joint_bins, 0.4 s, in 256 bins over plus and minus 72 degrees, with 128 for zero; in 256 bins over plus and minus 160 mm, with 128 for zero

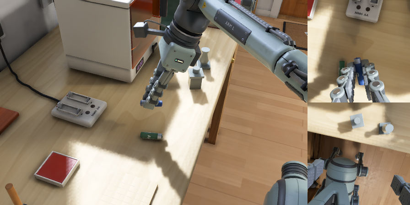R joints 152 20 -121 79 -34 100 -132, 475 -80 1080, 0 0 -100, 0 -100 0, 116. L joints 137 21 -122 84 113 -81 76, 629 117 958, 33 16 -93, 43 -90 -1, 13. Torso joints 199. Camera 440 620 1433, 25 -70 -67, -94 -35 1

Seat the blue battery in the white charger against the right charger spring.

128 128 128 128 128 128 128 255 116 126 130 107 120 141 91 0 127
